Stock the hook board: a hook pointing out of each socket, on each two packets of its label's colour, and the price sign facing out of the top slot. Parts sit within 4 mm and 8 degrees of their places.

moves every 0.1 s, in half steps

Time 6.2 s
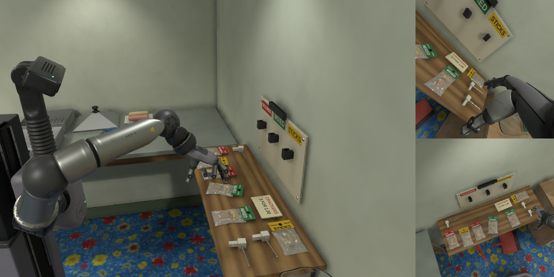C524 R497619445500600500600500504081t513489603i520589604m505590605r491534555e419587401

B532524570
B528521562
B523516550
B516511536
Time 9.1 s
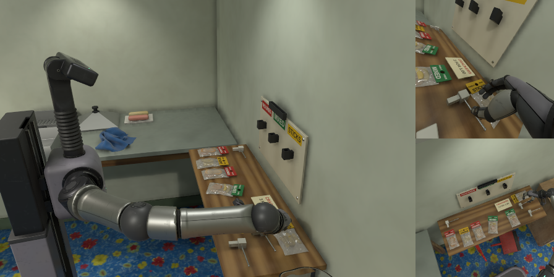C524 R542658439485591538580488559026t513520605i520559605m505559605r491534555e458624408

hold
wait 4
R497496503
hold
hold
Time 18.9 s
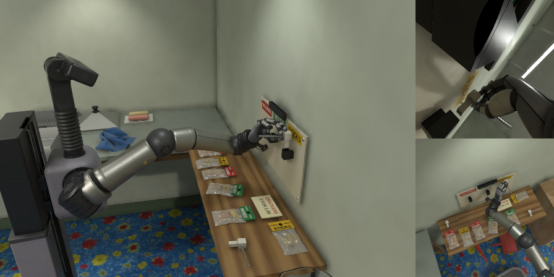C524 R554602481557498418515402513007t512528605i520554606m505542604r491536548e462605476

R498504499500496500500
R497510497499492502500
R497518497e493488502
R497524497e495496509
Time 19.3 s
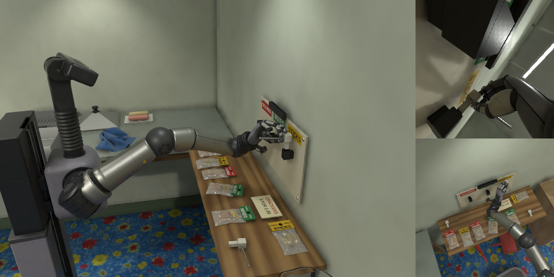C524 R554604480559498419515402513007t512528605i520554606m505542604r491536548e462604476

R498528501
R498530501
R498530501
R498526501
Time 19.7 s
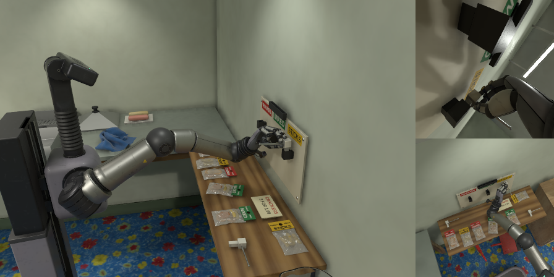C524 R554608480560498420515402513007t513528605i520554606m505542604r491536548e462605477

R498520501
hold
hold
hold
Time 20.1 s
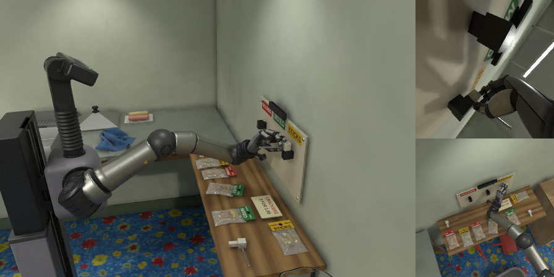C524 R554611481560498420515402513007t513528605i520554606m505542604r491536548e462606478

hold
Rt501504499i500496499
Rt500499500i500499500m500499500
Rt500498500i500501500m500502500
Rt500497500i499503500m500503500
Rt500497500i499504500m500505500
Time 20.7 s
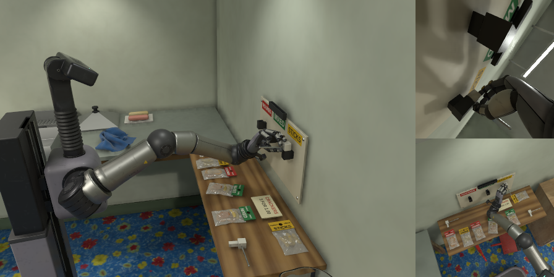C524 R554611481560498420515402513012t512526605i519557606m505544604r491536548e462606478

Rt500493500i500507500m500513501r500499502
Ri501503499m500513501r500499504
Rt500496500i501500499m500510501r500499505
Rr500499505
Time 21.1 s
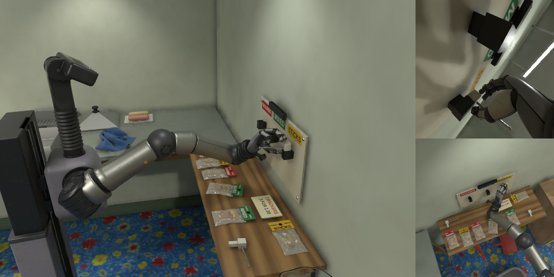C524 R554611481560498420515402513027t512520605i520560605m505557605r491534552e462606478

Ri500498500
Ri500499500m500501500r500500502
hold
Rr500500501
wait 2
R484498518
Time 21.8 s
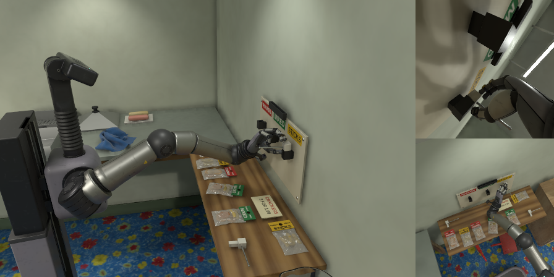C524 R554611481559498420515402513027t512519605i520559605m505559605r492534555e462606478

R467498536
R443498546
R424498540
R420498525
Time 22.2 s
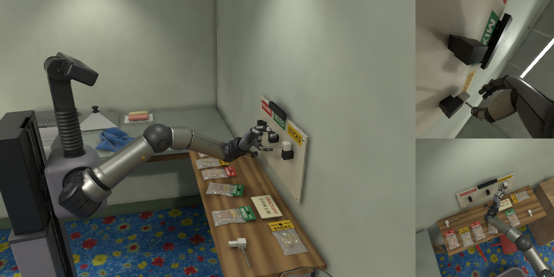C524 R546611487560498420515402514027t512519605i520559605m505559605r492534555e459603480

R427498508e468452495
R448498500500500500500
hold
hold
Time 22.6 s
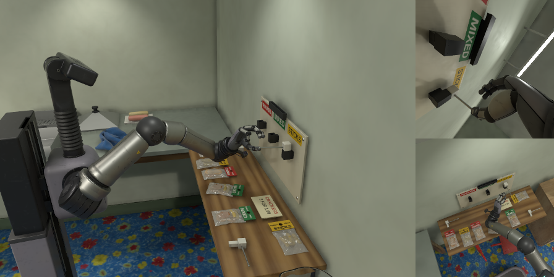C524 R538611487560498420515402514027t512519605i520559605m505559605r492534555e455597480

hold
hold
hold
B500504500
B501516500
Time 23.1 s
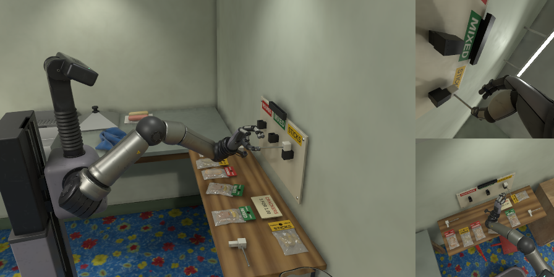C524 R538611487560498420515402513027t512519605i520559605m505559605r492534555e455597480

B503533499
B504547499
B505554499
B505552500
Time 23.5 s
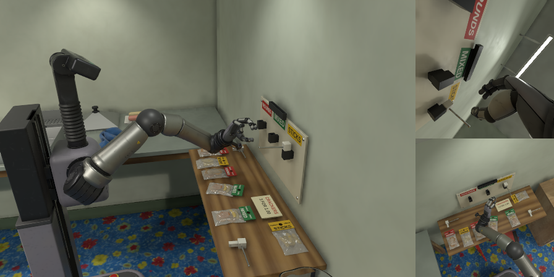C524 R534611507560498420515402514027t512519605i520559605m505559605r492534555e451597497

B504543500
B502528500
hold
hold
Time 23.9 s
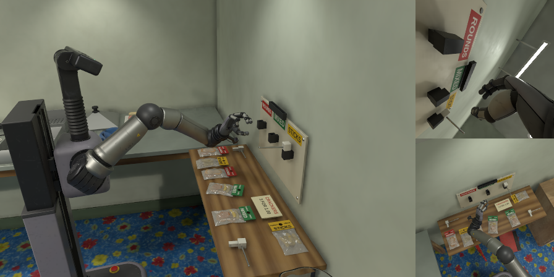C524 R532610517559498420515402514027t512519605i520559605m505559605r492534555e449597509

hold
hold
hold
hold
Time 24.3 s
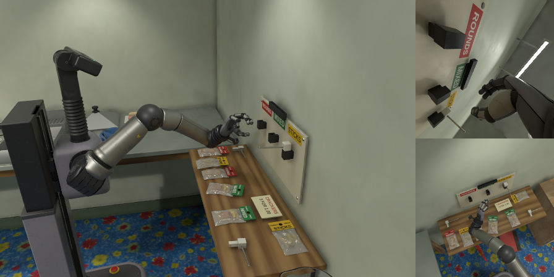C524 R532611515560498420515402514027t512519605i520559605m505559605r492534555e449597508

hold
R492506491504500507500
R485512481510500517500
R476520468517502528500e479460473
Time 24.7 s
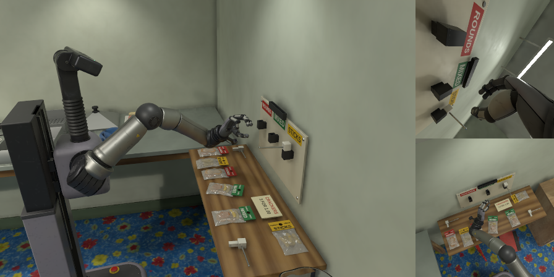C524 R531612514560503420520403511027t512519605i520559605m505559605r492534555e449595508

R470524458520502537500e468448468
R470528454523500542500e466446459
R471528450526500545500
R474528447528500546500
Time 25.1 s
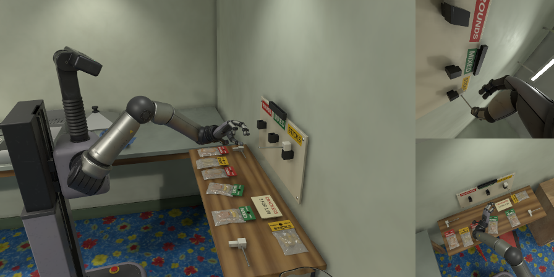C524 R527617507556526421541409499027t512519605i520559605m505559605r492534555e444587502

R478526446528498546500
R483522445528496546500e481466409
R485518444528494546500e485472400
R490516443529494544500e485480394
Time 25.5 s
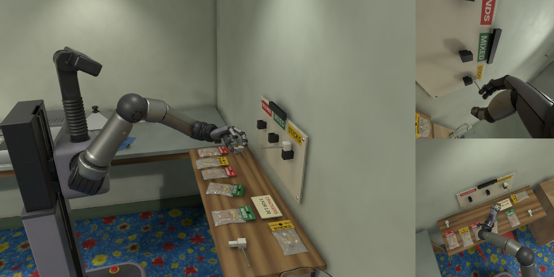C524 R524622498548550428562423487027t512519605i520559605m505559605r492534555e441581488

R493514440529492544500
R496514441529490544500
R499510439530488542500
R501510438530486542500
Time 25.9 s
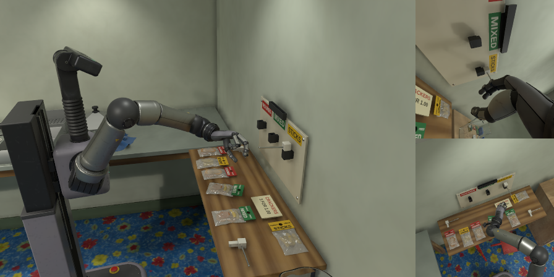C524 R524625490538568438577440481027t512519605i520559605m505559605r492534555e438579472

R504510437532484541500
R507510433533484539500
R509508432533482537500e486534398
R512508431531480536500
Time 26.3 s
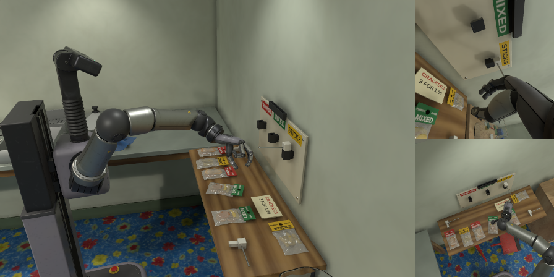C524 R525627479525586456591464480027t512519605i520559605m505559605r492534555e435582457

R512510431532476534500
R512512429532474532500
R512516429535472529500
R513520427536470527500
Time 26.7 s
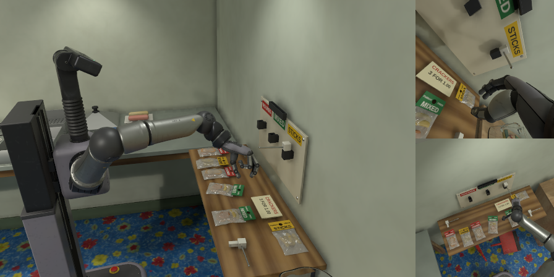C524 R526629469514595473597482487027t512519605i520559605m505559605r492534555e434590443

R512522424535468525500
R510526422536466521500
R508532423534466518500
R506538423535464514500
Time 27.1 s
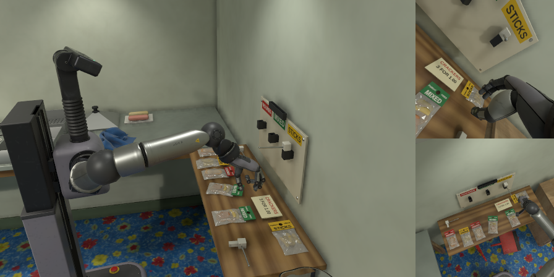C524 R528634457504600496600497505027t512519605i520559605m505559605r492534555e433601432

R501542423534464512500
R498548422535462508500
R495554424536462506500
R491560424537460502500
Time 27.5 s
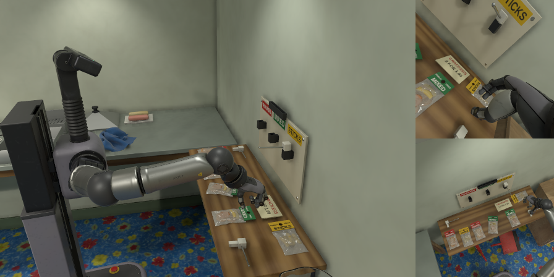C524 R528642445497599516597499524027t512519605i520559605m505559605r492534555e434612426

R488564428535460502500
R483568430534460497500
R482568434532464497500
R481560444528468496500
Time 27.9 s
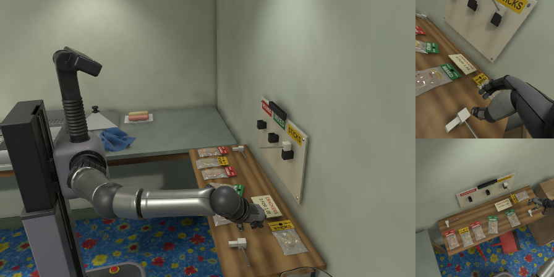C524 R525653435492594533590493543027t512519605i520559605m505559605r492534555e437620424

R484548456522476496500
R489528474514484496500
hold
hold
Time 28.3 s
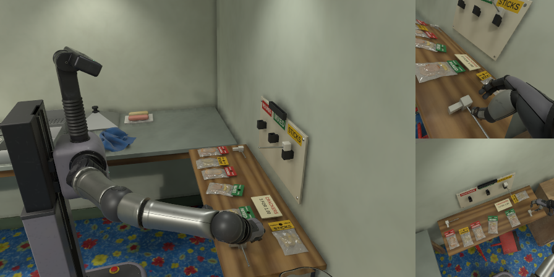C524 R524657430490591539586488550027t512519605i520559605m505559605r492534555e440624426

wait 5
R499500504
hold
hold
R499500502
hold
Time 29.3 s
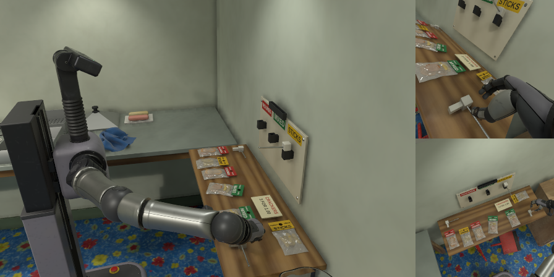C524 R524658430490591539586488550027t512519605i520559605m505559605r492534555e441624426

hold
hold
R497514510
R496530515
R494538519
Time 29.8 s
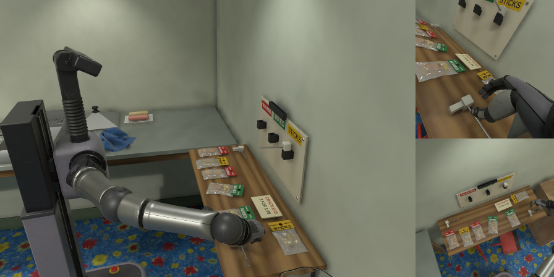C524 R524660431490591539586488550027t512519605i520559605m505559605r492534555e440625426

R493536519
R493532517
R494528515
R495520511
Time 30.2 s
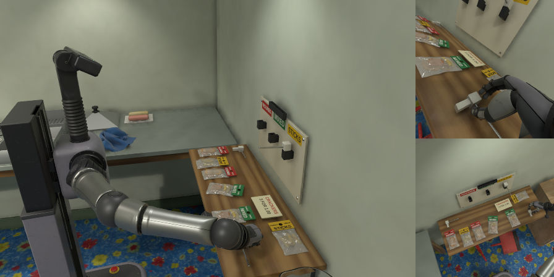C524 R523665434490591539586487550027t512519605i520559605m505559605r492534555e438627424

hold
hold
R499500502t500506500i500496500m500496500
Ri500495500
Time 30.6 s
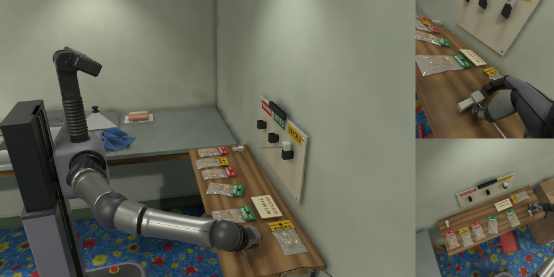C524 R523667434490591539586487550025t512520605i520558605m505558605r492534555e437627423

Rt500506500i500495500m500495500
Rt500506500i500495500m500495500
Rt500506499i500499500m500495500
Rt500501499m500495500
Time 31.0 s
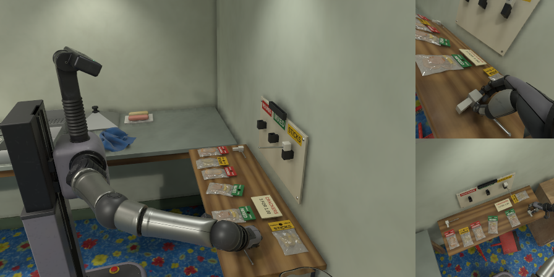C524 R523667434490591539586488550015t512526605i521555606m505551605r492534555e437627423

Rm500495500
Rm500495500
Rm500495500
Rm500495500
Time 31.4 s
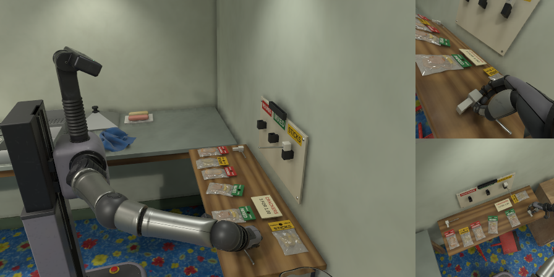C524 R523667434490591539586488550013t512525604i520555606m505545605r492534555e437627423

Rt501504499i499497499m500499499
Rt501507498i499495498m500499498r500500498
Rt501506499i499496499m500501499
Rr500500497
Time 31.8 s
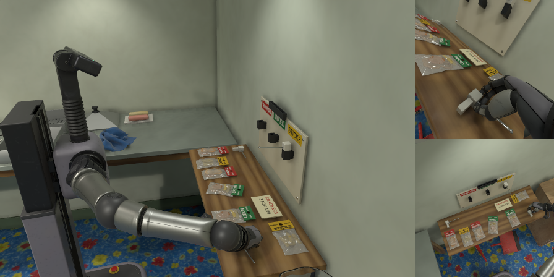C524 R523667434490591539586488550010t512527604i520554605m505543604r492534554e437627423

Rt501504499
Ri500495499r500500498
Rt501504499m500499500r500501498
hold
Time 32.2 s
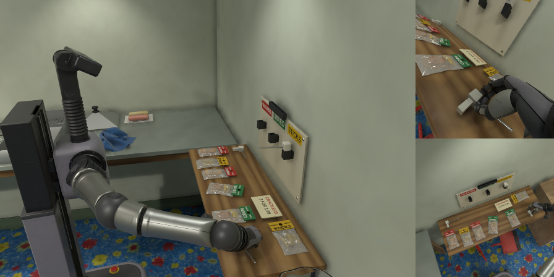C524 R523667434490591539586487550010t512527604i520554605m505544604r492534551e437627423

Rt501505499r500501498
R498494501t501506499
R493472502i499495499
R488450505503500497500m500499500r500501499
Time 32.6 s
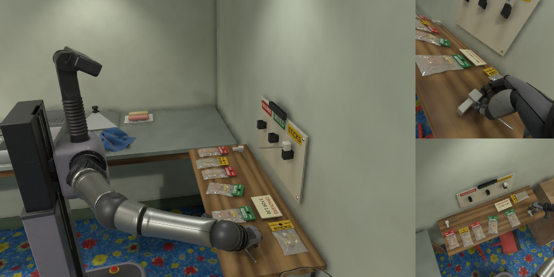C524 R523666434490591539586487550009t512527604i521554606m505543604r491535549e437627423

R485438516508502486500t502506499i499494499
R485440529516504473500t502507498i499493498
R488448542521506462500m500499499r500500499
R490454549524506455500t502508498i498493498m500498499
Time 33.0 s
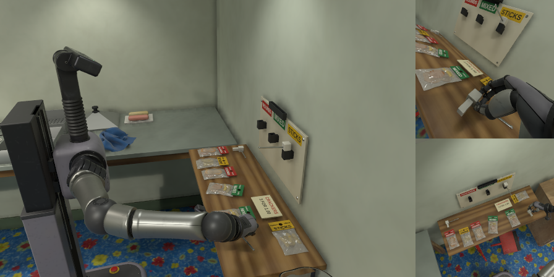C524 R521657438501589545584475547008t512528604i521554606m505542604r491536548e430630419

R490456555524506453500
R490458557523508450500i499493498r500500499
R491456560522510452500i499492498
R489456559520512452500
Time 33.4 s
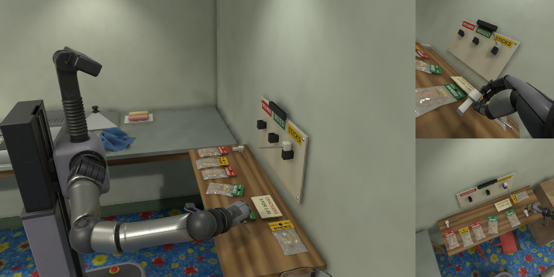C524 R521651446525580555576449539007t512528604i520554606m505541603r491536547e421641415

R489454559518512451500
R488454561516514451500
R490454564514516450500
R491452566512520451500
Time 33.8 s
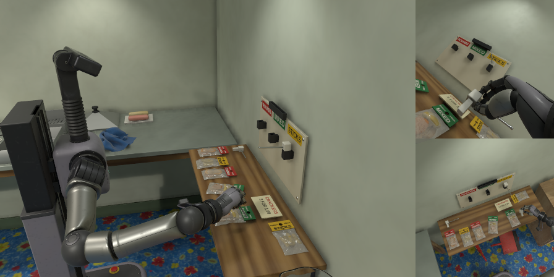C524 R520643456548565559563427529007t512528604i520554606m505541603r491536547e415651414

R491452566510522453500
R493450569507526454500
R495448569505528456500
R495446569500532456500
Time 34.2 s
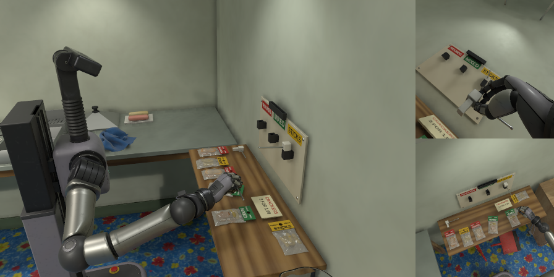C524 R520635466570547554545413518007t512528604i520554606m505541603r491536547e412654414

R496444570498534458500e515444492
R498444570497538462500e529430494
R504446572495540465500
R509450569492544471500
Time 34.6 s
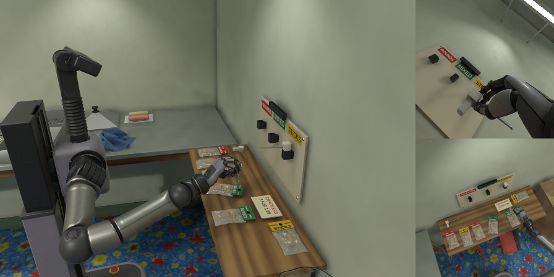C524 R520626476587531538528405512007t511528604i520554606m505541603r491536547e416645413

R514454567491546474500
R515454563490548478500t503509498
R520458562489550482500
R522458561488552484500
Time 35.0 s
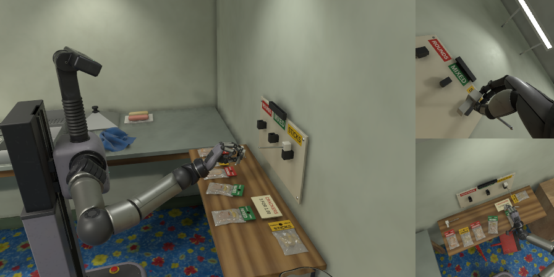C524 R523619485597520514519402511007t512528605i520554606m505541603r491536547e429633418

R525458557487552486500
R528460556489552488500
R532462555488552490500
R534464554488552492500
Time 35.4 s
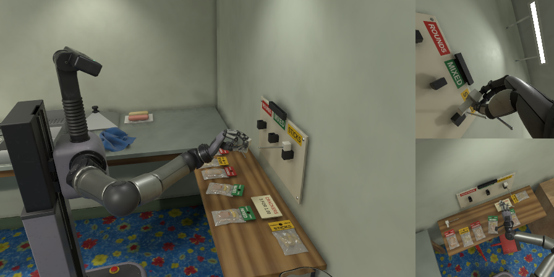C524 R528613493598514486516402513007t512528605i520554606m505541603r491536547e444620430

R537464552490554493500
R539466551490554493500
R541466552491554495500
R544470550491552495500
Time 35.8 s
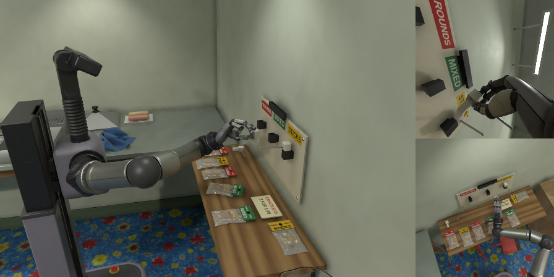C524 R534607499590509457516402514007t512528605i520554606m505541603r491536547e456612448

R546470549491552495500t503510497
R549472547491552495500
R549474546491550495500i499491498m499499500
R550476544493548496500t504511496i498491497m499498499
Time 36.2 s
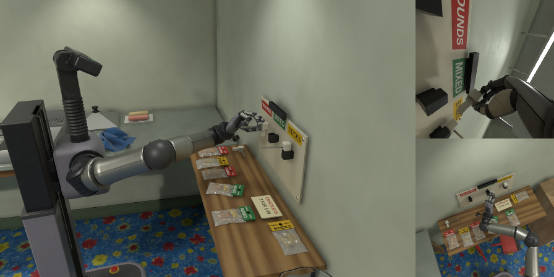C524 R541603506575504434518403514007t512528604i521554606m505541604r492536547e462610469

R548486537495538496500
R544494527497528497500t503512497i498489497m500497499
R531498515
R515498506498508499500
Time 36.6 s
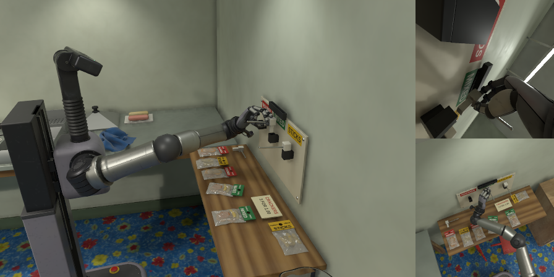C524 R548602510561501421519403513006t512528605i520554606m505540603r491536547e465615486

hold
hold
hold
hold
R498506501499500496500
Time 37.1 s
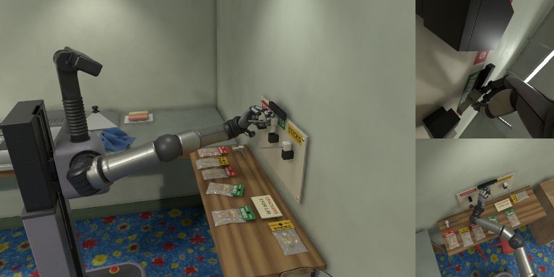C524 R549602511560501420519403513006t512528605i520554606m505540604r492536547e465615488

R496514501498502491500
R496522501
R498526501
R498528501
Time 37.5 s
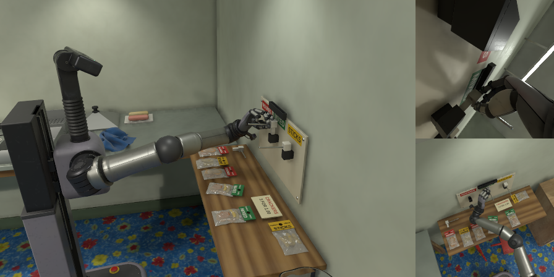C524 R549604511560498420516402514006t512528605i520554606m505540604r491536547e466617488

R498528499
R498528501
R498526501
R498518501
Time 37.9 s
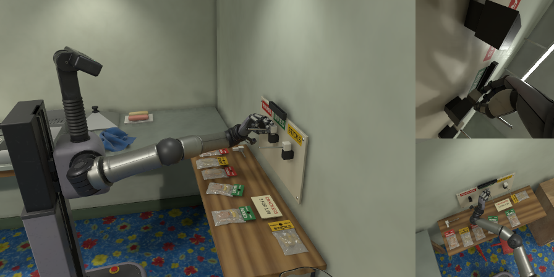C524 R549608510560498420516402514006t512528605i520553606m505540604r491536547e466619489

R498510501
hold
hold
Rt502509497i499492497m500499499
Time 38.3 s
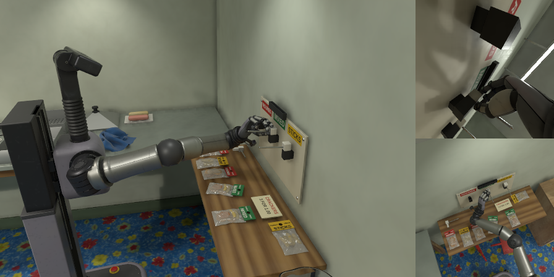C524 R549610511560498420516402514006t512528605i520554606m505540604r491536547e466620489

Rt501503499i500497499m500499500
Rt500499500i500501500m500501500
Rt500498500i499502500m500502500
Rt500497500i499503500m500503500
